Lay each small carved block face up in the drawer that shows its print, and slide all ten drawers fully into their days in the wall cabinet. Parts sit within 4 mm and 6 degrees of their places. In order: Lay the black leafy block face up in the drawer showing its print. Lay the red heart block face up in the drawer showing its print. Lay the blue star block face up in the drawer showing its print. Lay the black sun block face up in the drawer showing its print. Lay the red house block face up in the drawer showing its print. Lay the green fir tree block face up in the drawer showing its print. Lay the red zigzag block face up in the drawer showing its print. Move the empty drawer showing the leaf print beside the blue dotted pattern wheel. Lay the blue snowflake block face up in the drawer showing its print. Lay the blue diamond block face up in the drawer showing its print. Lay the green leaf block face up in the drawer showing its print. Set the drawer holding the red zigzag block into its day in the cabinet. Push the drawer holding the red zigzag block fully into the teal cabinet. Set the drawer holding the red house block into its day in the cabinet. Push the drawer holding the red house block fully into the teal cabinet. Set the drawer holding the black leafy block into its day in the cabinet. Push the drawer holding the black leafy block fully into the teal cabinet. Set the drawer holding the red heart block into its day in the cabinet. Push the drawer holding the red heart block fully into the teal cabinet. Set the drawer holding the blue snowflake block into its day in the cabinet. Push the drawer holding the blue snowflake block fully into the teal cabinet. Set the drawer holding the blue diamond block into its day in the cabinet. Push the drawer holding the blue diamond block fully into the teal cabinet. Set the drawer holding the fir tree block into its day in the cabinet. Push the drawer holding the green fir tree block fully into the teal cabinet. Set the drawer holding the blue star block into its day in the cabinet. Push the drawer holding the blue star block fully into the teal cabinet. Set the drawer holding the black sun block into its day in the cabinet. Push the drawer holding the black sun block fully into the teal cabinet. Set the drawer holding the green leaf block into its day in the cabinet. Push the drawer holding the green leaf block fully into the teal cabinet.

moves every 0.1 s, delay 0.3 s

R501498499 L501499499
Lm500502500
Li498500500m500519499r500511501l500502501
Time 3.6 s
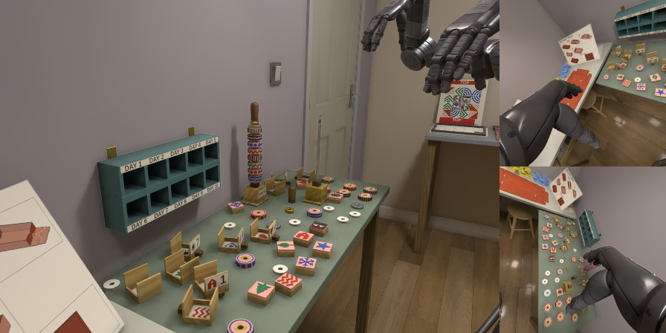C517 R601490528500600500408500461096t515488623i521606624m504606625r487607622l472604602e652494588 L587508405500600500592500539096t515512623i521394624m504394625r487393622l472396602e662492363

Li496500500m500544485r500542494l502524507
Li495500500m502555462r502563467l506554496
Lm502541456r503551448l507561468
Li498500500m502518469l505539455
Ll501511465
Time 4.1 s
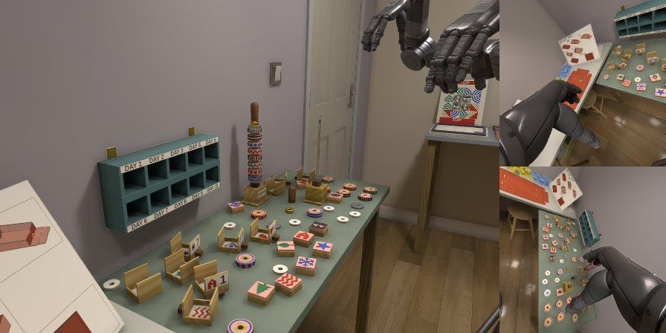C517 R601490528500600500408500461096t515488623i521606624m504606625r487607622l472604602e652494588 L587508405501600500592500540080t515512623i517394624m504439609r488437613l474423609e662492363

Lm500501494l500500486
Lm500500495r500499495l501500495
Rm500498500 Ll501499496
Ri498500500m500481499r500489501l500498501 Lr500500498l501500498
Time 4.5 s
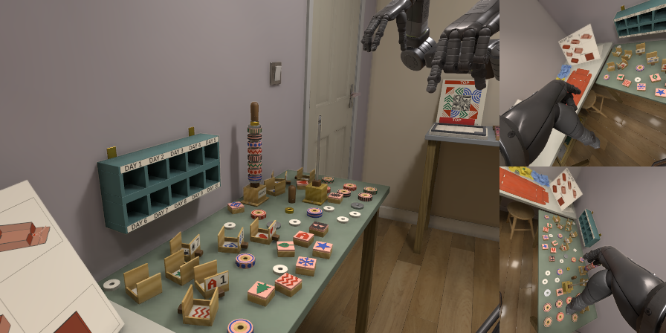C517 R601490528500600500408500461096t515488623i521606624m504606625r487607622l472604602e652494588 L587508405500600500592500540072t515512623i516395624m506457578r490461571l478462563e662492363

Ri496500500m500456485r500458494l502476507 Lr500500499l500500499
Ri495500500m502445462r502437467l506446496 Ll500500499
Rm502459456r503449447l507439468
Ri498500500m502482469r502477457l505461455
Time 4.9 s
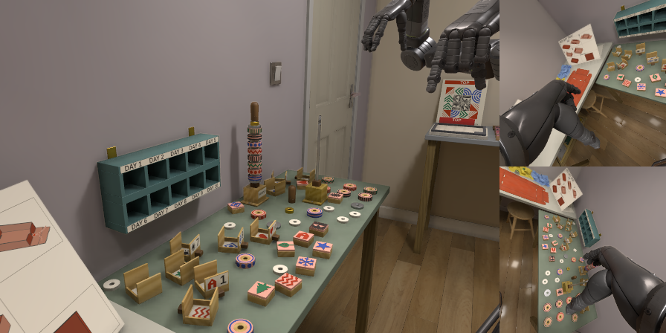C517 R601490528500600500408500461092t515488623i519606624m504584623r487590622l472598605e652494588 L587508405500600500592500540072t515512623i515395624m506457574r490460567l479462561e662492363

Rl501489465
Rm500499494r500500496l500500486
Rm500500495r500500498l501500497
Rr500500498l501500498
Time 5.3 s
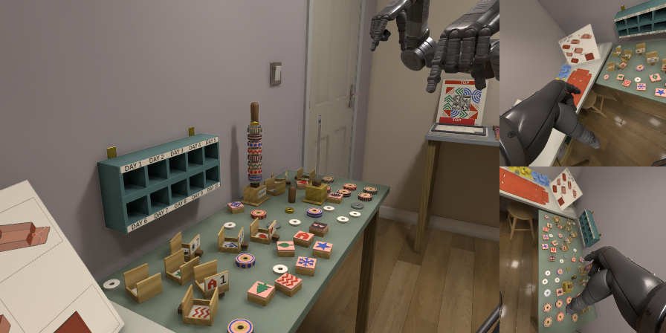C517 R601490528500600500408500461071t515488623i516605624m506543579r490540571l479538566e652494588 L587508405500600500592500540072t515512623i515395624m506457574r490460566l479461559e662492363

Rr500500498e491508496
Rr500500498l500500498e482515492
Rr500500498e481517490
Rl500500499e483514491
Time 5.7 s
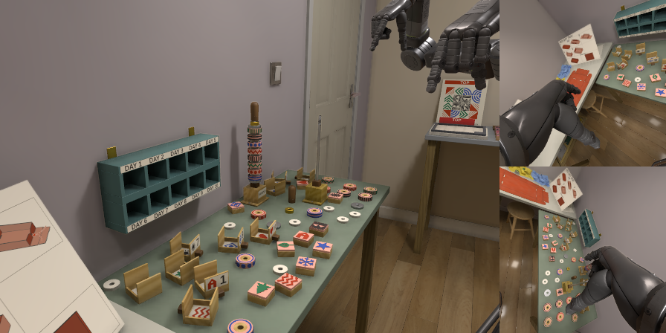C517 R601490528500600500408500461072t515488623i515605624m506543574r490539569l479538562e651495587 L587508405500600500592500540072t515512623i515395624m506457574r490460566l479461559e662492363

Rl500501499e485511492 Le499502501
Rr500501499e486510492 Le499502502
Re487509492 Le499503502
Re489507493 Le499502503
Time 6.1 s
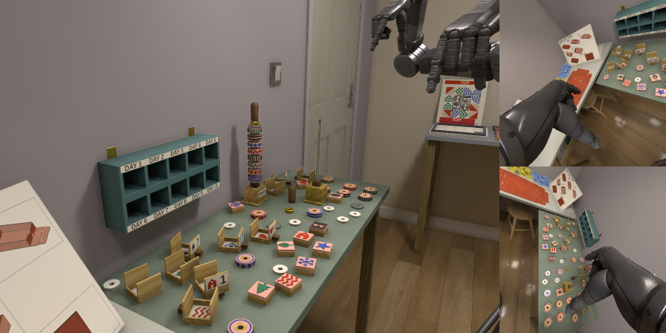C517 R601490528500600500408500461072t515488623i515605624m506543574r490539567l479538560e643501584 L587508404500600500592500540072t515512623i515395624m506457574r490460566l479461559e662492363

Re493504496 Le498503502
Re497502498 Le499502503
Re500500500 Le499502503
Re501500501 Le499503503
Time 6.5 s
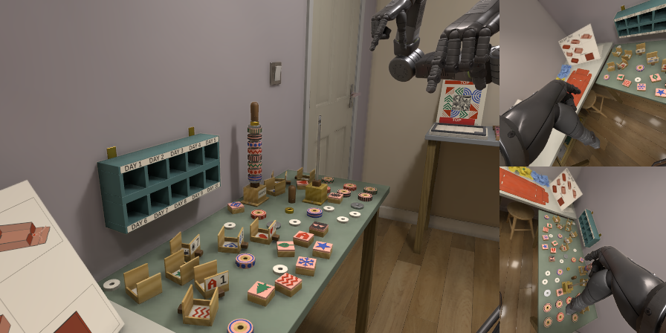C517 R601490528500600500408500461072t515488623i515605624m506543574r490540566l479539560e639504581 L587508404501600500592499540072t515512623i515395624m506457574r490460566l479461559e661493364

Re501500501 Le499503503
Re501500501 Le499503503
Re502500500 Le499503503
Re501500501 Le499503503
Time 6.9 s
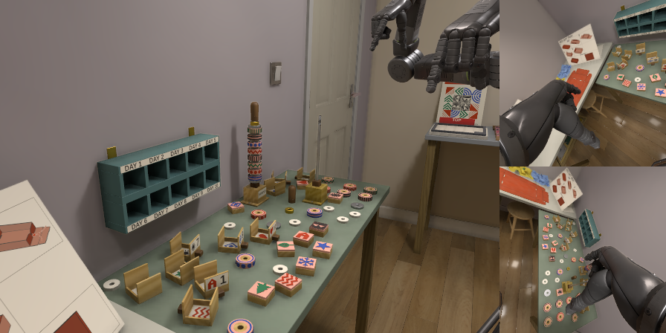C517 R601490528500600500408500461072t515488623i515605624m506543574r490540566l479539560e639504581 L587508405501600500592500539072t515512623i515395624m506457574r490460566l479461559e661495364

Re501500500 Le499503503
Re501500500 Le499503502
Re501500500 Le499504502
Re501500500 Le499502502
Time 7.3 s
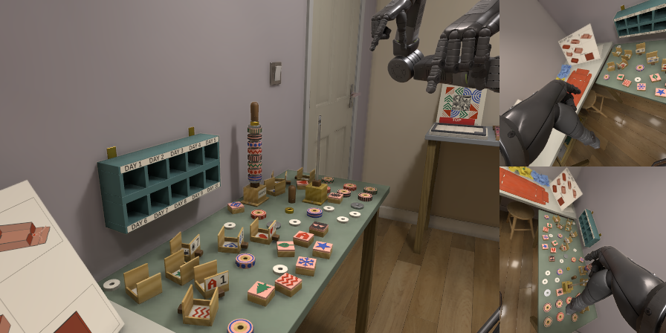C517 R601490528500600500408500461072t515488623i515605624m506543574r490540566l479539560e639504580 L587508405500600500592500540072t515512623i515395624m506457574r490460566l479461559e660496365

Re501500500 Le499502502
Re501500500 Le499502502
hold
Re501501500 Le499500501
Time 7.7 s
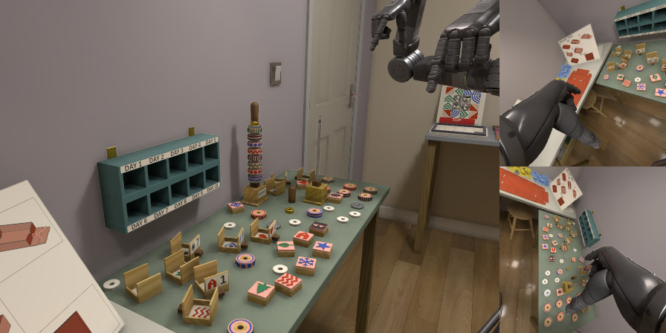C517 R601490528500600500408500461072t515488623i515605624m506543574r490540566l479539560e639504580 L587508405500600500592500540072t515512623i515395624m506457574r490460566l479461559e660497365

hold
hold
hold
hold
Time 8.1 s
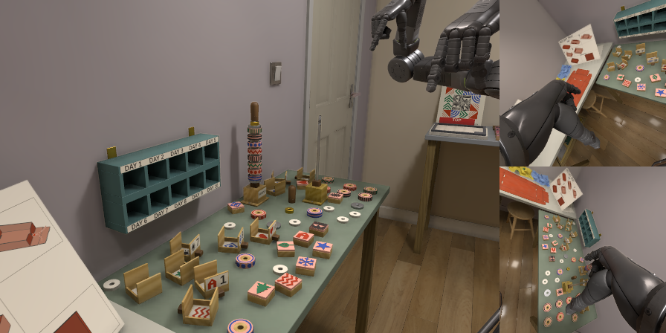C517 R601490528500600500408500461072t515488623i515605624m506543574r490540566l479539560e639504580 L587508405501600500592499539072t515512623i515395624m506457574r490460566l479461559e660497365

hold
R496511495501503500500t500505501i500496501
R490525490501506501500t500510501i500490501
R484539485502509501500t500512501i500488501
R480546483502511501500t500513500i500487500
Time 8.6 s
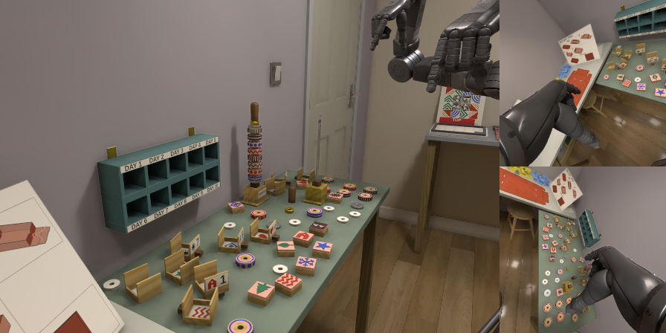C517 R601490527500600500408500461072t515488623i515605624m506543574r490540566l479539560e639505580 L587508405500600500592500540072t515512623i515395624m506457574r490460566l479461559e660497365

R478550482502512501500t500512500i500487500
R478550482502512501500t500505500i500498500
R478550481503512501500t500511500i500489500m500500499r500500499l500500499
R478550481503512501500t500503500i500497500m500500501
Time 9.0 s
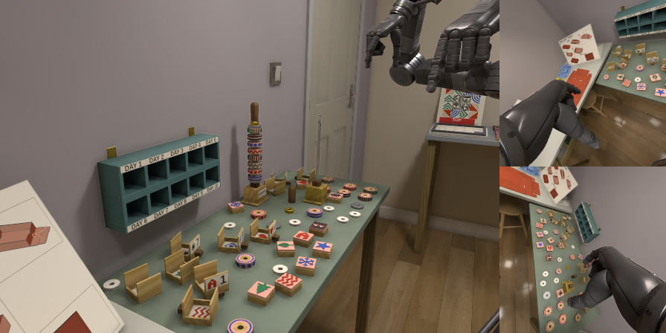C517 R594507522499600503404500473049t515503624i516590625m506543574r490540566l479539560e642509582 L587508405500600500592500540072t515512623i515395624m506457574r490460566l479461559e660497365

R478550481503512501500t500506500i500494500m501500500
R478550482502513501500t501517498i501484498m500500498r500500498l501500498
R478551481502513501500t500501500i500497500m500501500r500500501l501500500e479507485
R478551482502512500500i499504500m500500501r500500501e478508482
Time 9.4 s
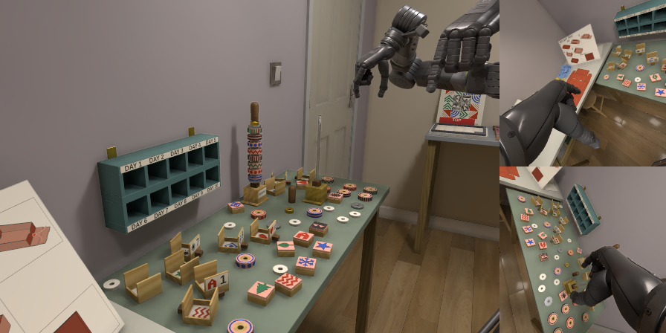C517 R584528515500600507401500490036t515512624i516581625m506543574r490540566l478539559e637511580 L587508405500600500592500540072t515512623i515395624m506457574r490460566l479461559e660497365

R478550481503512500500i499510501e474511477
R478551481503512500500l500500501e474515475
R478550482503512501500e475516473
R478550482503512501500
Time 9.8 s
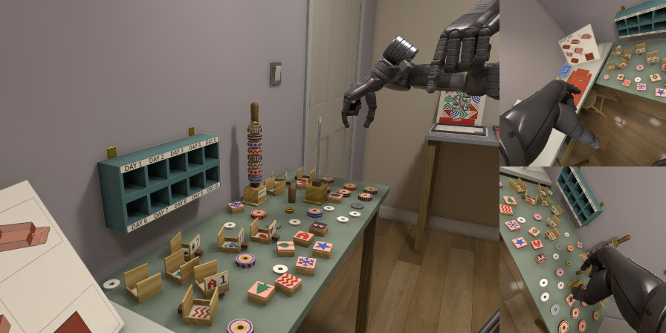C517 R575549508501600509400501507031t515515624i515578625m506544574r490540566l479539559e628515572 L587508404500600500592500540072t515512623i515395624m506457574r490460566l479461559e660497365

R478550482503512500500
R478550482502512500500
R478550482502513500500
R478550482502512500500
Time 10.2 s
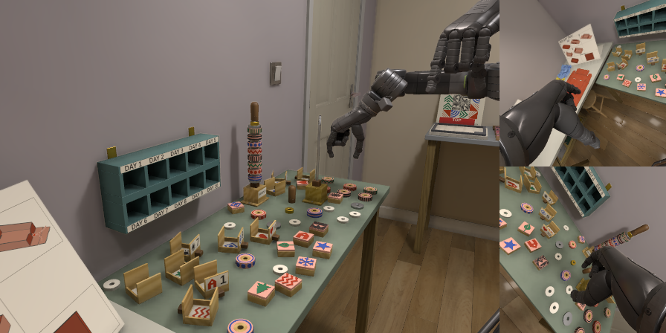C517 R565570501503599513403500524034t515513624i515581626m506543574r490540566l479539560e617522560 L587508404501600500592500540072t515512623i515395624m506457574r490460566l479461559e660497365

R478550482502512500500e485522458
R479548483502512500500
R484535486502509500500
R490523491501505500500
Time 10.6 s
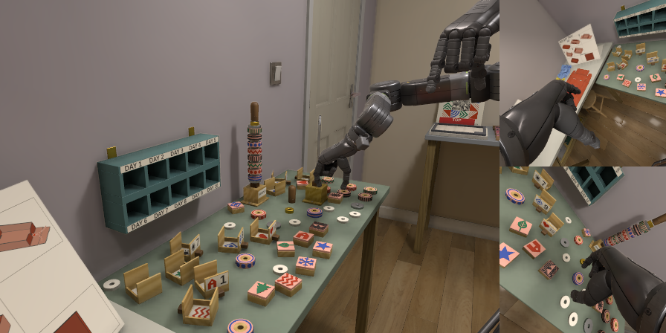C517 R556591494507599516408500540035t515513624i515581626m506543574r490540566l479539560e610532545 L587508404501600500592500540072t515512623i515395624m506457574r490460566l479461559e660497365

R495509496500503500500
hold
hold
hold
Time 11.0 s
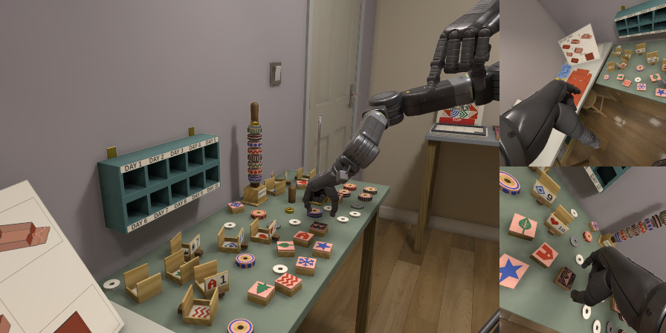C517 R549604490510598517414500550035t515513624i515581626m506543574r490540566l479539560e608537534 L587508404501600500592499540072t515512623i515395624m506457574r490460566l479461559e660497365

hold
hold
hold
R501498499
R502497499
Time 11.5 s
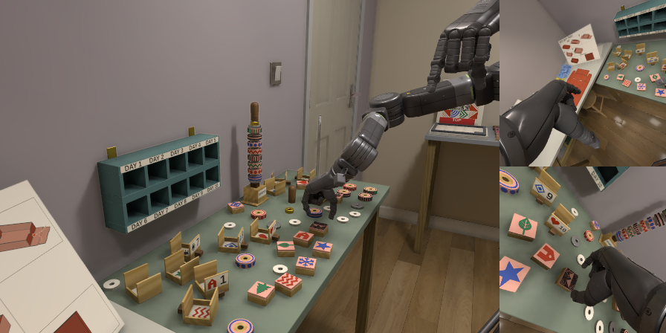C517 R549605490510598516414500551035t515513624i515581626m506543574r490540566l479539560e608537534 L587508404501600500592500540072t515512623i515395624m506457574r490460566l479461559e660497365

hold
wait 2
R501507500
R501516499500500501500
R501522499
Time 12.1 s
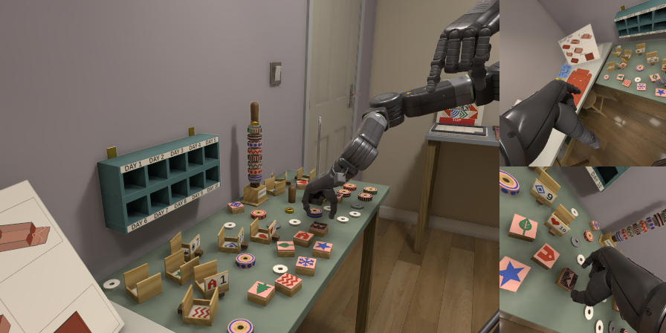C517 R549604489510598516414500551035t515513624i515581626m506543574r490540566l479539560e608537534 L587508404501600500592500540072t515512623i515395624m506457574r490460566l479461559e660497365

R501522500
R501517500
R501511500
R501504500
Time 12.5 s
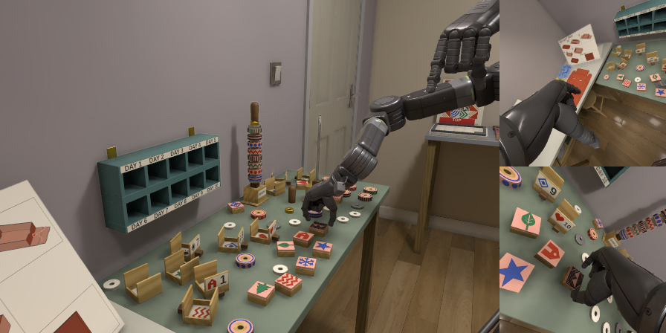C517 R549612489510598516414500551035t515513624i515581626m506543574r490540566l479539560e608541532 L587508404501600500592500540072t515512623i515395624m506457574r490460566l479461559e660497365

hold
hold
Rt500504500i500497500
Rt500506500i500495500
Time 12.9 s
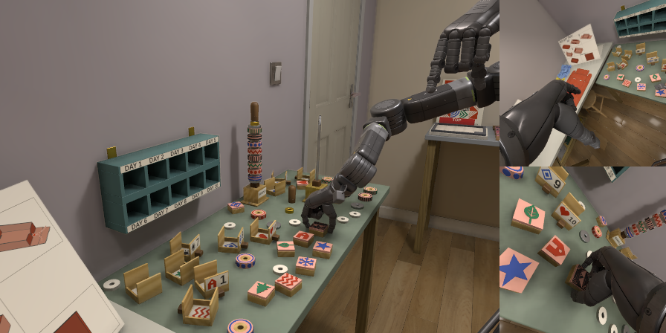C517 R549616489509598516414500551035t515513624i515581626m506543574r490540566l479539560e609543531 L587508405501600500592500540072t515512623i515395624m506457574r490460566l479461559e660497365

Ri500495500
Rt500504500i500495500
Rt500504500i500495500
Ri500498500
Rt500504499i501495499m500500499r500500499l500500499
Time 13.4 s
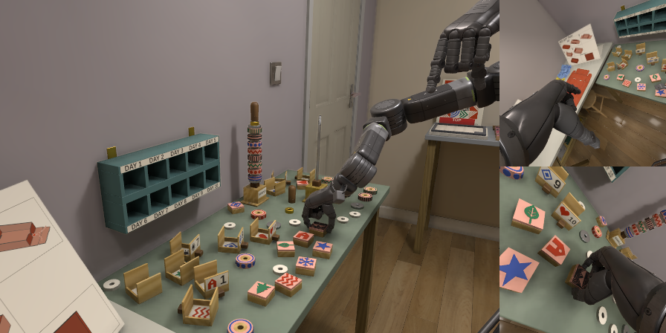C517 R549616489509598516414500551026t515518624i515576626m506543574r490540566l479539560e609543531 L587508404501600500592500540072t515512623i515395624m506457574r490460566l479461559e660497365

Rt500509498i501490498m500500497r500500497l500500498
R501497499t501514497i502485497l501500497
R501486499m500500497r500500497
R503474499t501514497i501485497m500500497r500500497l501501497e496487505
R510463500500503500500m500500497r500500497
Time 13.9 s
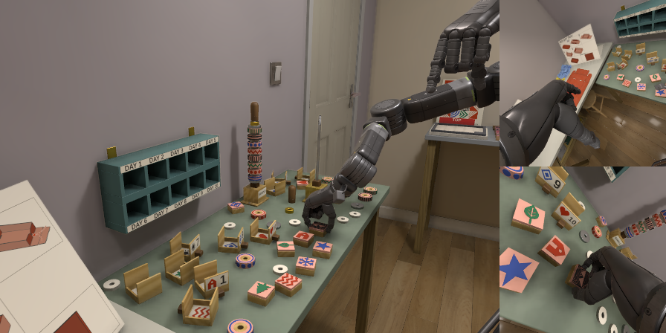C517 R549615489509598516414500551024t515520624i515574625m506544572r490540564l479539558e609543531 L587508405501600500592499540072t515512623i515395624m506457574r490460566l479461559e660497365

R521460500500506500500m500500497r500500497l500500498
R534465500500510500500m500500497r500500497l500500498
R544474499500513500500
R550482500501515499500m500500497r500501497l500501498e501498506
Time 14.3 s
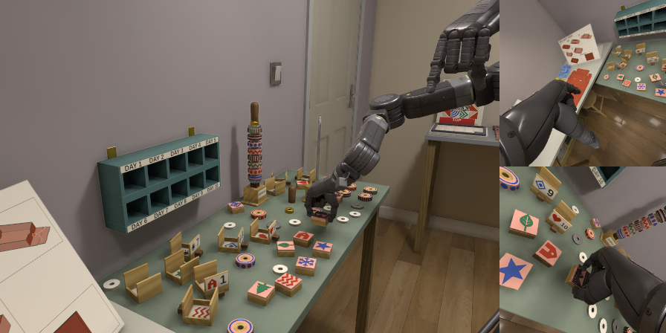C517 R553603489510598516416499554024t515520624i515574625m507544568r490540561l479540555e608537535 L587508404501600500592499540072t515512623i515395624m506457574r490460566l479461559e660497365

R552485500501516499500e499492504
R552485500500516499500e496484501
R552486500500516499500m500501498r500501499l500501499e495479500
R552486500500516499500e493472495
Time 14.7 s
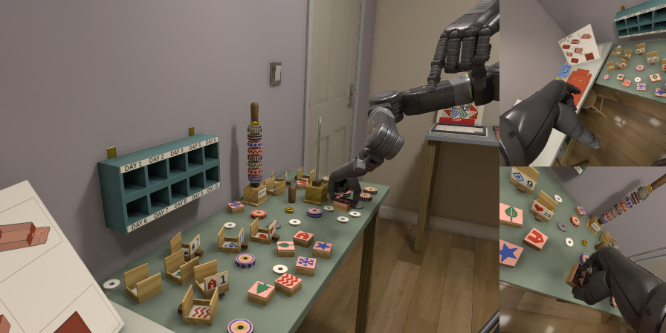C517 R571595489512598514428499569024t516520624i514574625m507544565r490541557l479541552e608535539 L587508404501600500592499540072t515512623i515395624m506457574r490460566l479461559e659497365

R553486500501517499500e492469492
R552486500501517499500r499502499e493472492
R550487500500516499500e494474490
R539489500500512499500e496479491
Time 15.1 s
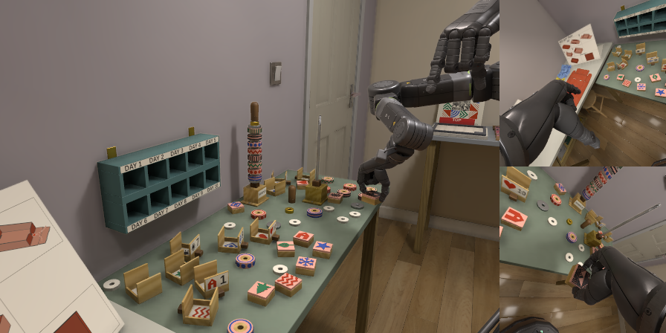C517 R592589489515598510445500583024t516520624i514574625m507545563r490541557l478542551e606525538 L587508405501600500592500539072t515512623i515395624m506457574r490460566l479461559e660497365

R526492500501508499500e497484493
R514495499e498491495
R506499499500502500500e499497498
hold
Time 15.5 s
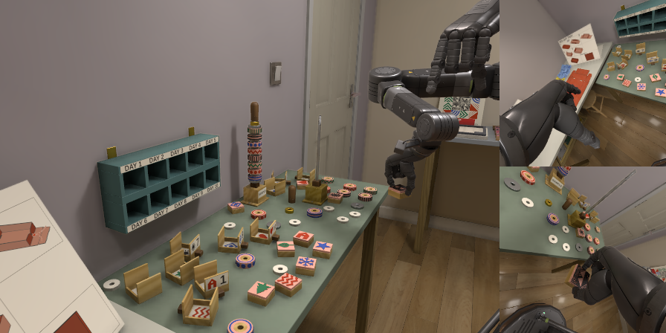C517 R607585489517598508460500592024t516520624i514574625m507545563r490543556l478542551e604516535 L587508404500600500592500539072t515512623i515395624m506457574r490460566l479461559e659497365

R501499500
R501498500500500499500
hold
hold
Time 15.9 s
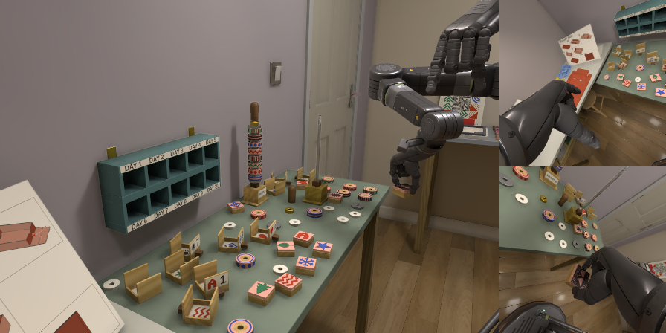C517 R608585489517598507461500592024t516520624i514574625m507545563r490543556l478542551e604516534 L587508404501600500592499540072t515512623i515395624m506457574r490460566l479461559e659497365

Rt500514497 B501497498
B505488491
B511476481
B516463472
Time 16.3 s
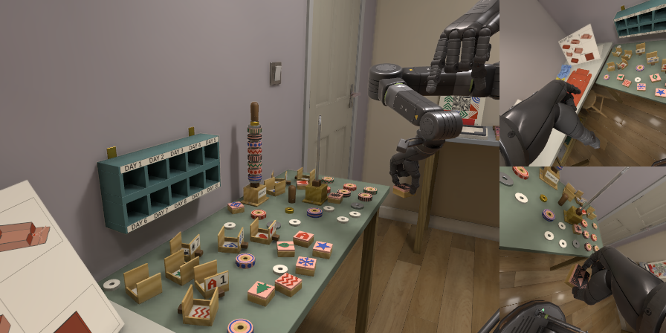C517 R608585489518598508461500592024t515520624i514574625m507545563r490543556l478542551e604516535 L587508405500600500592500539072t515512623i515395624m506457574r490460566l479461559e659497366

B520453466
B522447461
B523446459
B522447460
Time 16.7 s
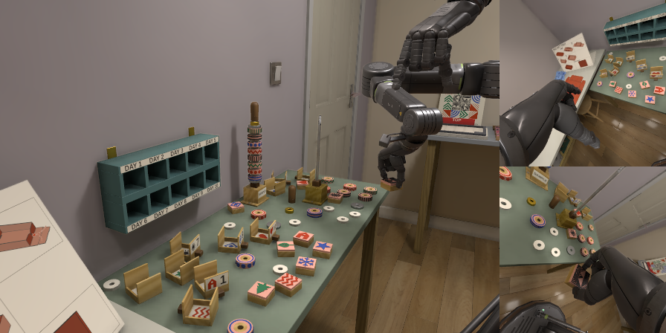C517 R599585508518598506469500595024t515520624i514574625m507545563r490543556l478542551e599516555 L571508425500600500595500532072t515512623i515395624m506457574r490460566l479461559e640497382

B520451463
B517458468
B513468476
B509480485
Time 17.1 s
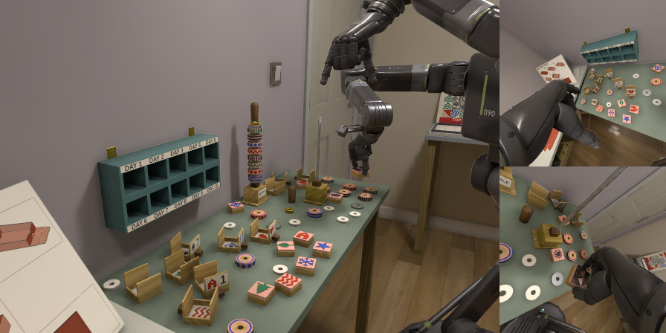C517 R588585539519598504480500598024t515520624i514574625m507545563r490543556l478542551e593516585 L550508461501600500598499520072t515512623i515395624m506457574r490460566l479461559e613497408

hold
R502498496501500501500
R502498496
hold
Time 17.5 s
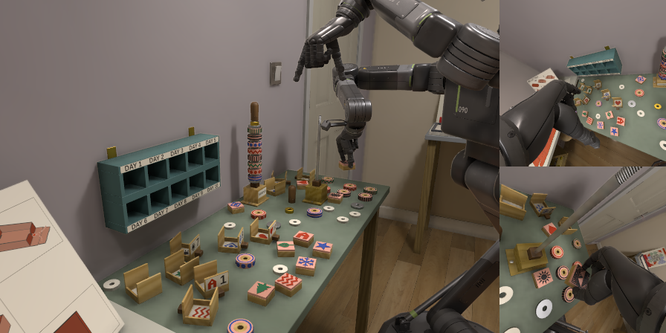C517 R584585553519598502486500599024t515520624i514574625m507545563r490543556l478542551e591516598 L542508477501600499599499515072t515512623i515395624m506457574r490460566l479461559e603497419

hold
hold
hold
hold
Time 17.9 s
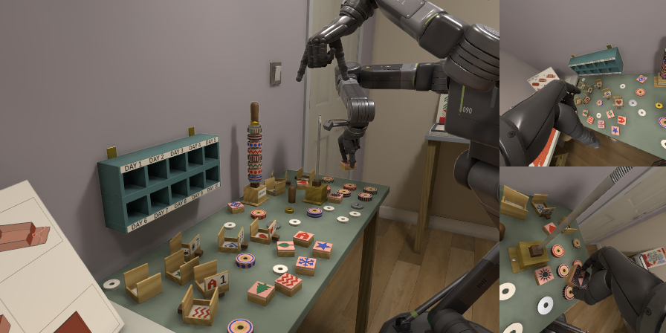C517 R585585551518598503485499599024t515520624i514574625m507545563r490543556l478542551e592516597 L543508475500600500599500516072t515512623i515395624m506457574r490460566l479461559e604497420

hold
R497491508500503500500e504486507 L502499498
R491482519500507500500e508472512
R485473530500511500500e513460517
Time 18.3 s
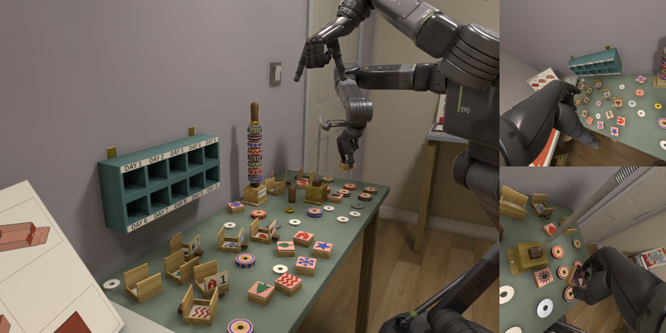C517 R584585552518598503485500599024t515520624i514574625m507545563r490543556l478542551e592516597 L543508476501600500599500516072t515512623i515395624m506457574r490460566l479461559e603497420

R482469535500512500500e518459519
R480469539500514500500e521467521
R479474542500515500500e521480521
R478489543500516500500
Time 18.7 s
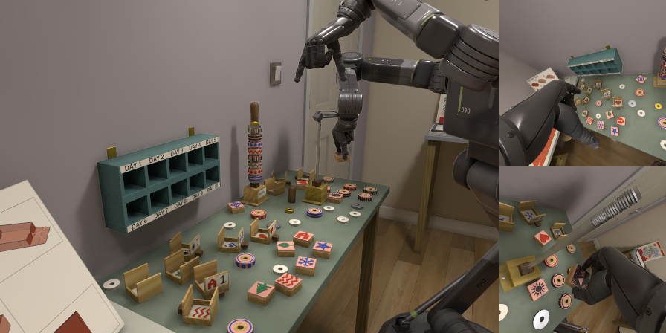C517 R579576562519598500498500600024t515520624i514574625m507545563r490543556l478542551e597502604 L543509476501600500599499516072t515512623i515395624m506457574r490460566l479461559e603498420

R477503544501516500500
R478518543501515500500
R481529539501513500500
R483537534501512501500
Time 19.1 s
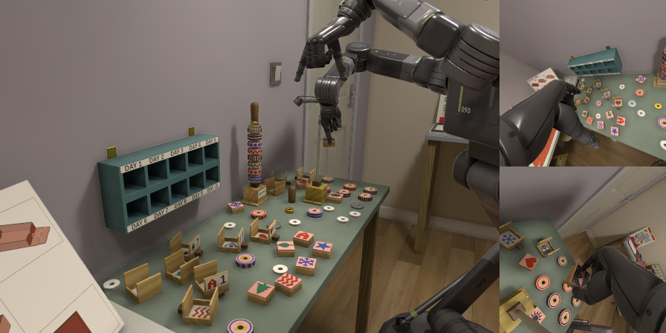C517 R570571580519598496520500598024t515520624i514574625m507545563r490543556l478542551e604499612 L543508476500600500599500516072t515512623i515395624m506457574r490460566l479461559e603497420

R484540531501511501500
R485540529500511501500
R486539528500510501500
R490530522500508501500
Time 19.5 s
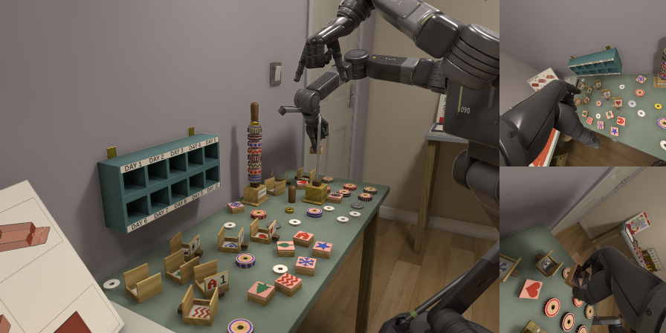C517 R562585595518598493537500593024t515520624i514574625m507545563r490543556l478542551e604506613 L543508476500600500599500516072t515512623i515395624m506457574r490460566l479461559e603497420

R494519514501505501500
R498508505
hold
R501499499500500500500
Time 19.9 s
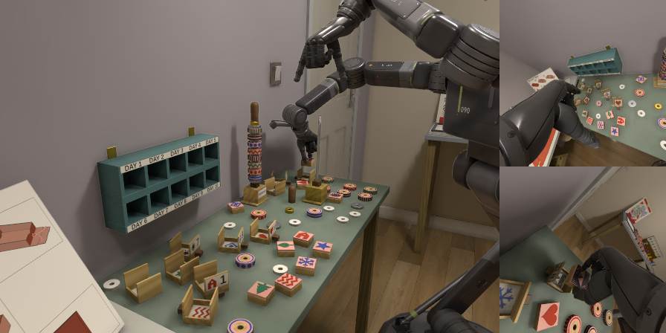C517 R558599604517598491548500588024t515520624i514574625m507545563r490543556l478542551e601513611 L543508476501600500599500516072t515512623i515395624m506457574r490460566l479461559e603497420

hold
hold
hold
R500501500
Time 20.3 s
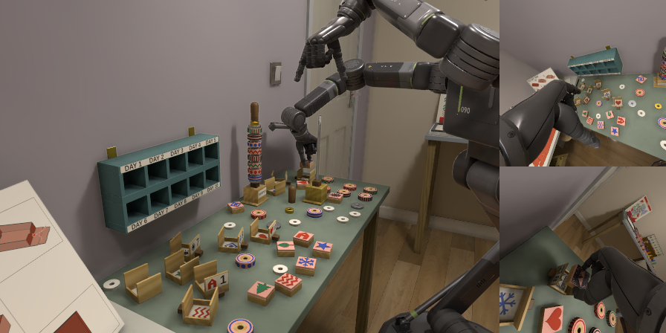C517 R557599605517598491548500588024t515520624i514574625m507545563r490543556l478542551e601514610 L543508476500600500599500516072t515512623i515395624m506457574r490460566l479461559e603497420

R500505500
R500513500
R501520500
R501523499
